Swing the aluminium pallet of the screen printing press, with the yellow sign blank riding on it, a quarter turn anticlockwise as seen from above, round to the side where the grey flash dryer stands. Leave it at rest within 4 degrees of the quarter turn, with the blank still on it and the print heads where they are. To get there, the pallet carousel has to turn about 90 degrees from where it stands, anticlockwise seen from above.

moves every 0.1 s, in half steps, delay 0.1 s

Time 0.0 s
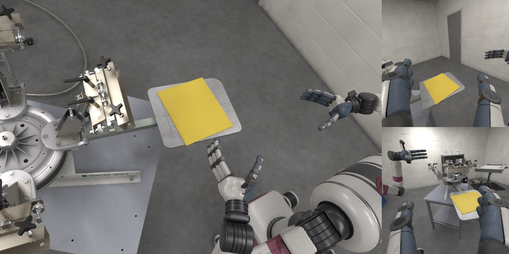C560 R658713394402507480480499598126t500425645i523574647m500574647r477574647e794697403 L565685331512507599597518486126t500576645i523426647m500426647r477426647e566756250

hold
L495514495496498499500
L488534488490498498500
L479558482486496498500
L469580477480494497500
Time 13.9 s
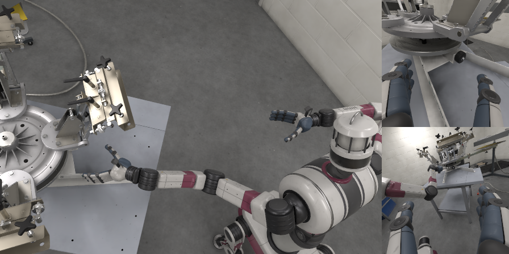C560 R652769406403514478482523596126t500425645i523574647m500574647r477574647e786743422 L450793356412531536538501593126t500576645i523426647m500426647r477426647e574803345

L411526465503490505500
L419520476503492505500
L429514488501494504500
L441510498500496502500
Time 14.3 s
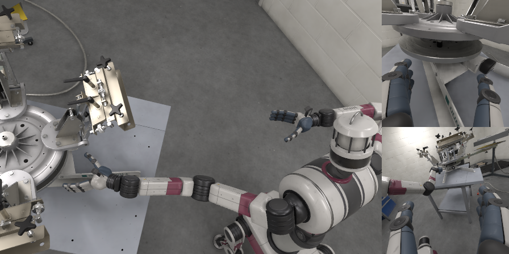C560 R652769406403514478482523596126t500425645i523574647m500574647r477574647e786743422 L432798349409527531532500595126t500576645i523426647m500426647r477426647e562797337

L450504506500496502500
L460502511
L465500514500500500500
L469498513
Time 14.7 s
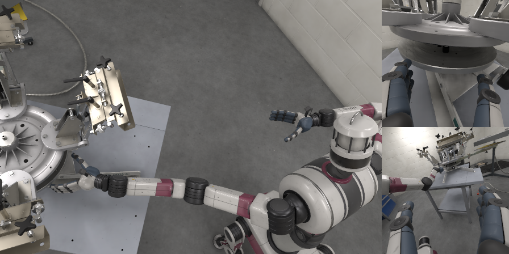C560 R652769406403514478482523596126t500425645i523574647m500574647r477574647e786743422 L421799350408526529530500595126t500576645i523426647m500426647r477426647e554789332

L474500510
L485500504
L490500500500500500500
L490500498500500500500t500496502
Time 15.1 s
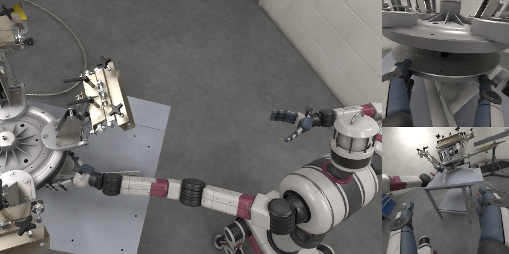C560 R652769405403514478482523596126t500425645i523574647m500574647r477574647e786743422 L418799352408526530531500595126t500579643i523426647m500424646r477426647e551785330

L490500496500502500500t500495502m500503501
L491500494500502500500t500494503
L491500492500504500500t500492503m500504502
L491500490500506500500t500491504m500504502
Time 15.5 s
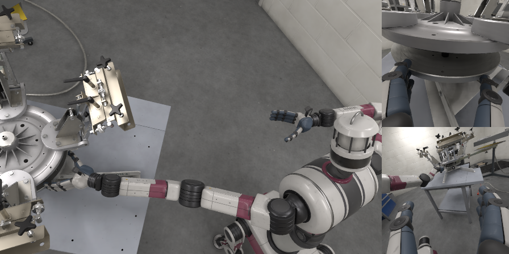C560 R652769406403514478482523596126t500425645i523574647m500574647r477574647e786743422 L417799351409526532533501594126t500581643i523426647m500424645r477426647e550784328

L490500490t500490504m500505502
L490500490500504500500t500490504m500506503
L491500492502504500500t500489505m500506503
L492500497502502500500t500488505m500507503
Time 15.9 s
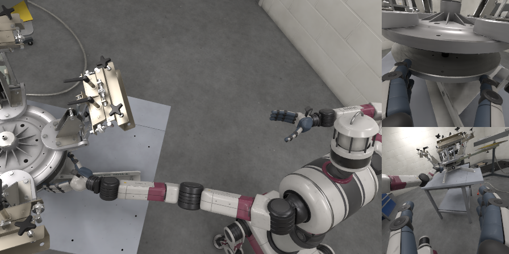C560 R652769406403514478482523596126t500425645i523574647m500574647r477574647e786743422 L417799349410526535537500593126t500580643i523426647m500423645r477426647e548784325

L492500499500500500500t500488505
Lt500488504m500508503
L493502505t500489504
L502502502
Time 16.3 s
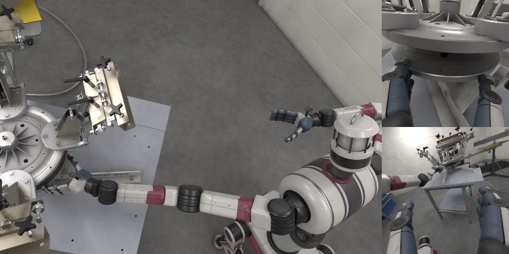C560 R652769405403514478482523596126t500425645i523574647m500574647r477574647e786743422 L417799348411526538539501592126t500576644i523426647m500424646r477426647e548784324

L511502496m500508503
L520502489
L526502488m500503501
L519500493t500501500m500497499
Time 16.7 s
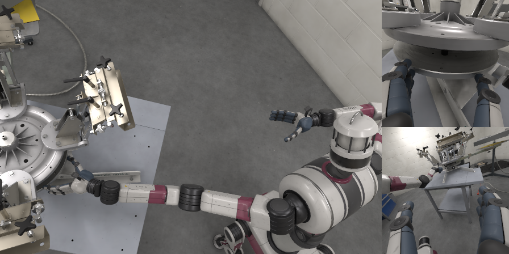C560 R652769406403514478482523595126t500425645i523574647m500574647r477574647e786743422 L420799347411526536538500593119t500568647i523426647m500431649r477426647e552790327

Lt500507498m500495498
Lt500508497m500495498
hold
hold
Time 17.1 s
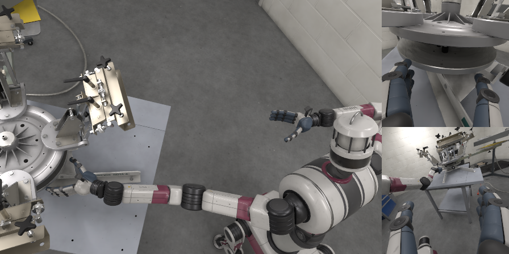C560 R652769406403514478482523596126t500425645i523574647m500574647r477574647e786743422 L422799346410526536537500593126t500573646i523426647m500427647r477426647e553791327

hold
L513498496500502498500
L530496491499502496500
L552490482497500491500
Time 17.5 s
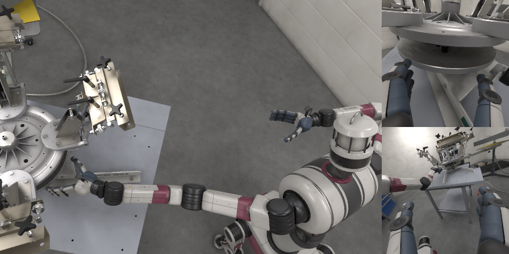C560 R652769406403514478482523596126t500425645i523574647m500574647r477574647e786743422 L424799346411527537538500593126t500575645i523426647m500426647r477426647e555794328

L569484477496500489500
L577480477494500487500
L577476479494500487500
L576470482494500487500
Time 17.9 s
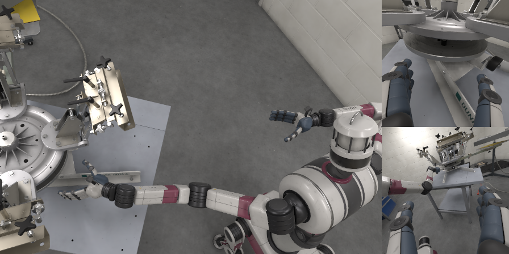C560 R652769406403514478482523595126t500425645i523574647m500574647r477574647e786743422 L438795341413535535538500593126t500575645i523426647m500426647r477426647e564802334

L573466486494500487500
L560468492496500489500
L547472496497500491500
L533478499497500491500
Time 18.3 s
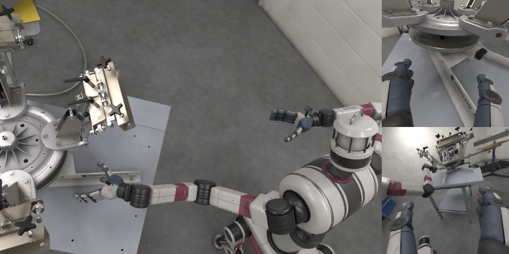C560 R652769406403514478482523595126t500425645i523574647m500574647r477574647e786743422 L453789339416543534537500593126t500575645i523426647m500426647r477426647e568804337

L522482500
L512490500498502498500
hold
hold
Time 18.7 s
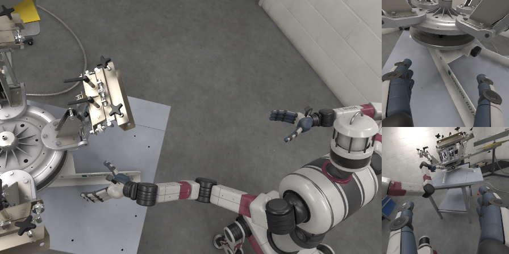C560 R652769406403514478482523595126t500425645i523574647m500574647r477574647e786743422 L457786338418547533538500593126t500575645i523426647m500426647r477426647e568803338

hold
hold
hold
hold
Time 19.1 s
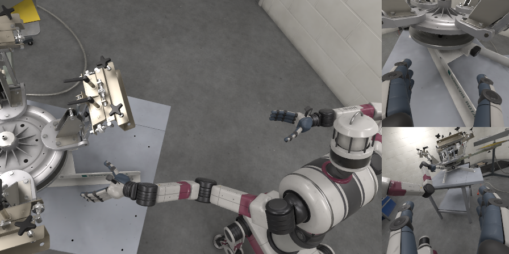C560 R652769406403514478482523595126t500425645i523574647m500574647r477574647e786743422 L457786338418547534538500593126t500575645i523426647m500426647r477426647e568803338

hold
hold
hold
hold
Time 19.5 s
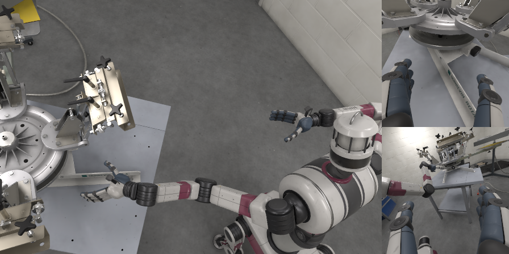C560 R652769406403514478482523596126t500425645i523574647m500574647r477574647e786743422 L457786338418547534538500593126t500575645i523426647m500426647r477426647e568803338

done
